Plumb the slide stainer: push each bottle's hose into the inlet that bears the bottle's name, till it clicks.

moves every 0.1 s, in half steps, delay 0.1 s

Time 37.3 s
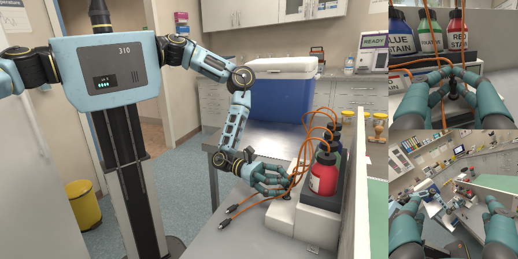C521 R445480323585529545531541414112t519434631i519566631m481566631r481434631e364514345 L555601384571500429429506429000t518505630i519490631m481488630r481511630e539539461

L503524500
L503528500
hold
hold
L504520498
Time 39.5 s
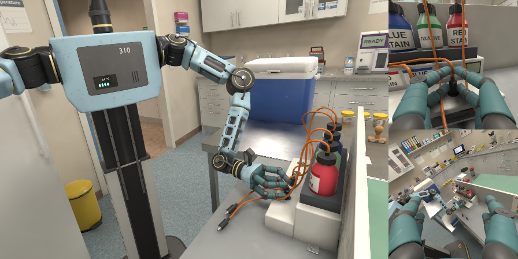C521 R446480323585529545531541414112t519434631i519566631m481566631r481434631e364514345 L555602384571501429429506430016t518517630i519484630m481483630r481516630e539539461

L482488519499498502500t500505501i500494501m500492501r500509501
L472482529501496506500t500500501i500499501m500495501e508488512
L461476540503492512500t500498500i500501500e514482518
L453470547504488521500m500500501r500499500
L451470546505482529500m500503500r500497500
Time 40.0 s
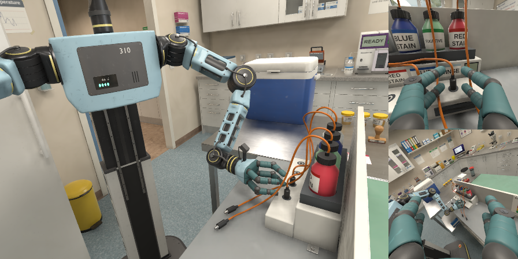C521 R446480323585529545531541414112t519434631i519566631m481566631r481434631e364514345 L549599389573506432431503427026t518521631i519479631m481476632r481524631e541537465

L453472540507478536500
L458480528508476542500m500503499
L464486517508476545500
L469494506508476545500r500499500
L471500498508476545500
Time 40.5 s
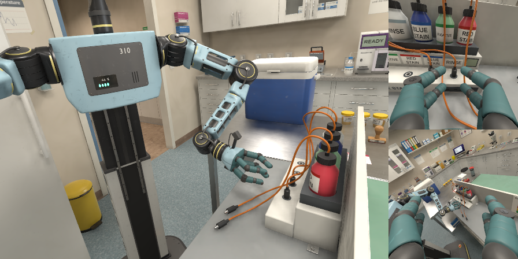C521 R446480323585529545531541414112t519434631i519566631m481566631r481434631e364514345 L542596395577531445445489417025t518521631i519479631m481479631r481521631e543534469

L475502493508474545500
L476504491510474546500
L476504491510474546500
L477504490510476546500
L477504490510476546500
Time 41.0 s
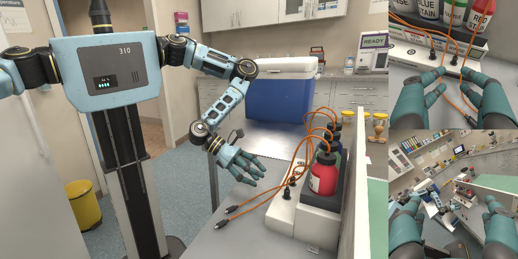C521 R446480323585529545531541414112t519434631i519566631m481566631r481434631e364514345 L537598393572558461466481408025t518521631i519479631m481479631r481521631e543533467

L479504491510474546500
L479506491510474546500
L479506491510474546500
L479506491508474545500
L479504491508476545500
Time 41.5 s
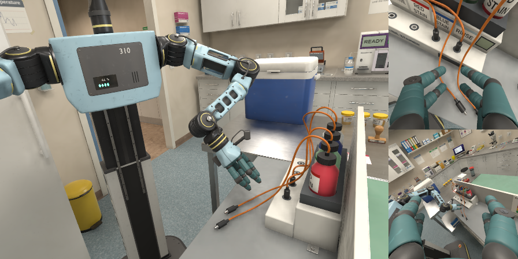C521 R446480323585529545531541414112t519434631i519566631m481566631r481434631e364514345 L533600391556580478489480403025t518521631i519479631m481479631r481521631e543532464

L479506491510476546500
L482506491510476546500
L482506491508474547500
L482506491507474546500
L483510492508474545500
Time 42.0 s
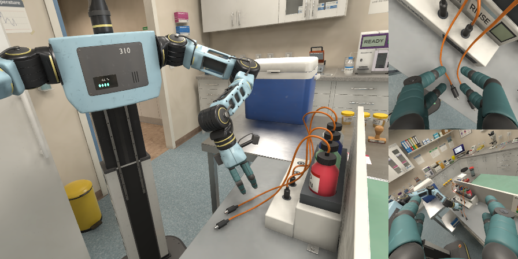C521 R446480323585529545531541414112t519434631i519566631m481566631r481434631e364514345 L528601390531595491511487402025t518521631i519479631m481479631r481521631e543531462

L485512493508476545500
L488516496508478542500
L492518497507480536500
L496518499505484527500
L497514500502490520500
